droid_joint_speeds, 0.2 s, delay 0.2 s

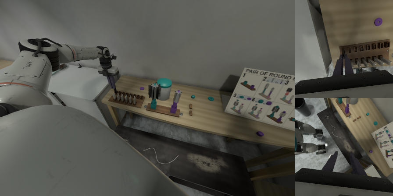R joints 118 64 -98 104 -65 89 -29, 443 -263 328, 9 28 -96, 95 -32 0, 51. L joints 96 68 -122 55 -73 71 5, 448 624 81, 0 0 -100, 38 -93 0, 6. Torso joints 326. Base. Head 38 46. Camera 134 50 576, 55 43 -72, 61 -79 0

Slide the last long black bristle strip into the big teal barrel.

[-0.01, 0.01, -0.01, 0.01, -0.01, -0.01, 0.00, 0.60, 0.66, 0.08, -0.17, 0.43, -0.17, 0.38, -0.38, 1.00, 0.007, 0.000, 0.000, 0.00, 0.00, 0.00]
